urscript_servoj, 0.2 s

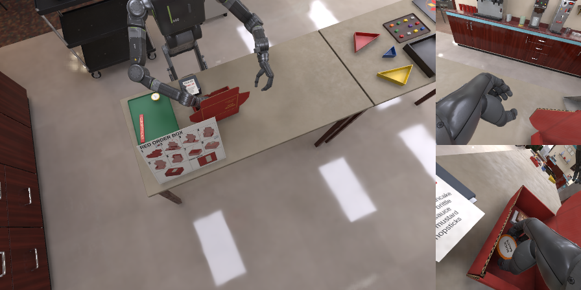R joints 56 27 -70 72 92 -61 -59, 484 -62 20, 0 0 -100, -1 100 0, 45, tips 15 15 124, 21 77 126, 4 74 125, -12 69 122, -27 71 109. L joints 33 39 -21 99 39 -59 70, 599 246 206, 35 -62 -71, -87 -49 0, 28, tips 15 -25 124, 21 -68 125, 4 -68 125, -12 -68 121, -28 -71 109. Torso joints 348. Base. Camera 1213 -251 1309, -33 11 -94, 41 91 -3
servoj([0.9763, 0.4647, -1.2298, 1.2548, 1.5976, -1.0585, -1.0327]) # right
rq_move(136) # right
set_thumb([0.015, 0.015, 0.124]) # right
set_index([0.021, 0.077, 0.126]) # right
set_middle([0.004, 0.074, 0.125]) # right
set_ring([-0.012, 0.069, 0.122]) # right
set_little([-0.027, 0.071, 0.109]) # right
servoj([0.5835, 0.6749, -0.3654, 1.7195, 0.6776, -1.0380, 1.2182]) # left
rq_move(181) # left
set_thumb([0.015, -0.025, 0.124]) # left
set_index([0.021, -0.068, 0.125]) # left
set_middle([0.004, -0.068, 0.125]) # left
set_ring([-0.012, -0.068, 0.121]) # left
set_little([-0.028, -0.071, 0.109]) # left
set_torso([0.348])
set_base([0.000, 0.000, 0.0000])

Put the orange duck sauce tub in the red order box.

servoj([0.9763, 0.4660, -1.2300, 1.2569, 1.5971, -1.0585, -1.0313]) # right
rq_move(127) # right
set_thumb([0.015, 0.014, 0.124]) # right
set_index([0.021, 0.079, 0.126]) # right
set_middle([0.004, 0.077, 0.125]) # right
set_ring([-0.012, 0.071, 0.122]) # right
set_little([-0.027, 0.073, 0.109]) # right
set_little([-0.028, -0.070, 0.109]) # left
set_base([0.000, 0.000, -0.0001])
